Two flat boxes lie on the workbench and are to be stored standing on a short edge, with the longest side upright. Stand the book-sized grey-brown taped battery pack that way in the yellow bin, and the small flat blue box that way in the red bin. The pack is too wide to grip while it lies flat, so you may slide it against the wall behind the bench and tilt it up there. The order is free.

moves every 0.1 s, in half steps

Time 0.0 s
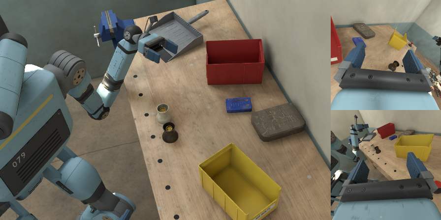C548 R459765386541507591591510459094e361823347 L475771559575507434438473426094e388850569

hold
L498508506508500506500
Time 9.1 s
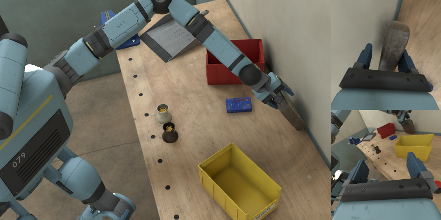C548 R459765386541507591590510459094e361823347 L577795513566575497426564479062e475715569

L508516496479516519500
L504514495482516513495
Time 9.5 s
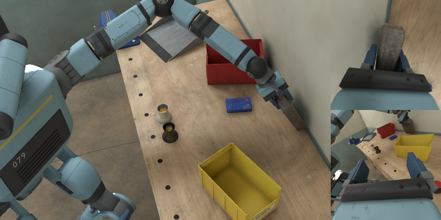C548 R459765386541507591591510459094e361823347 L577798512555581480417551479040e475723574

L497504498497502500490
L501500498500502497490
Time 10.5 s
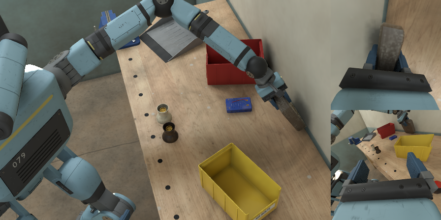C548 R459765386541507591591510459094e361823347 L576798512554581478416550479038e475724575

L468456492
L459422488
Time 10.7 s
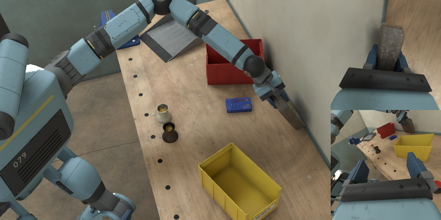C548 R460765386541507591590510459094e361823347 L574796512554581478416550479038e473721577

L457398486
L469388488e470468528
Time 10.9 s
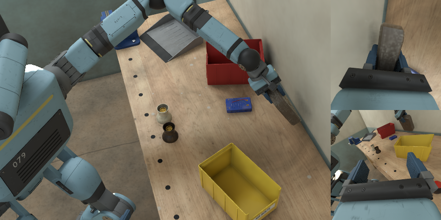C548 R459765386541507591591510459094e361823347 L569784510554581478416551479038e469716580

L482388491
L489386488497498500500
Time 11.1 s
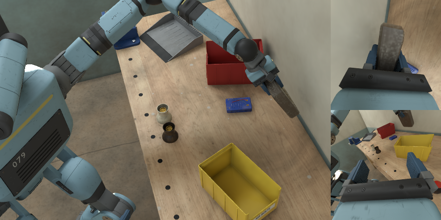C548 R459765386541507591591510459094e361823347 L567772509554581478416550480038e467713582

L487386482495496503500
L477398461494494508500
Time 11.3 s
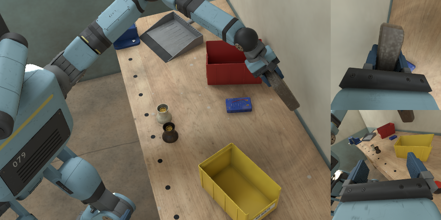C548 R459765386541507591591510459094e361823347 L565761507553582477415548477038e465709582

L466416440493490512500
L455446418490486515500e504464457
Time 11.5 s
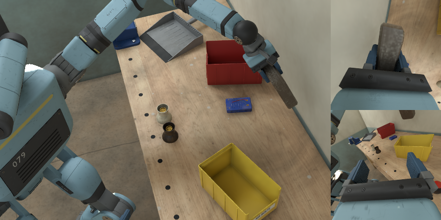C548 R459765386541507591591510459094e361823347 L562752501549584477414542473038e465705578

L451472405489486517500
L448496402489486517500
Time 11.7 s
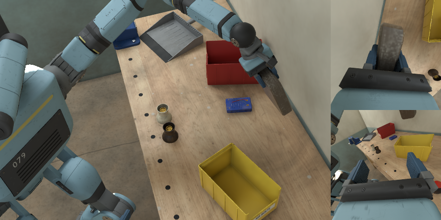C548 R459765386541507591591510459094e361823347 L557749493545586476413537467038e465702573

L448508402489484520500
L446514404491484521500
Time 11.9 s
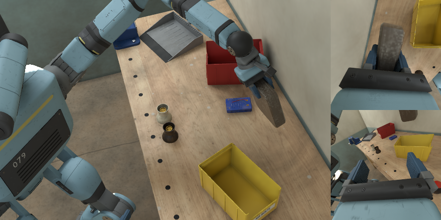C548 R459765386541507591591510459094e361823347 L552750483540588475412529461038e467698566

L446514401492484519500e516484438
L448514402491484518500
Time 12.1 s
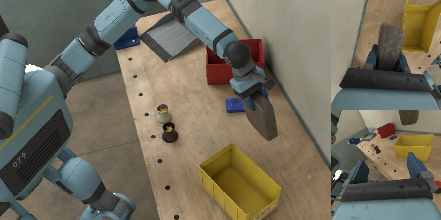C548 R459765386541507591591510459094e361823347 L544752469532591474413518453038e468697559

L446516404492484519500e519498441
L448514405495486516500e522508441
